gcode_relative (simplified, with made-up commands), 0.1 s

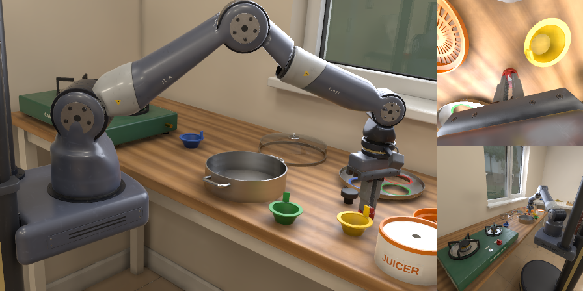R 519 -411 878, 0 0 -100, -96 29 0, 11. Base. Camera -429 -919 1350, 65 68 -33, 74 -67 5

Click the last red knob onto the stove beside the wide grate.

G91 G1 X0.0 Y0.0 Z0.0 A0.0 B0.0 C0.0 S0.0
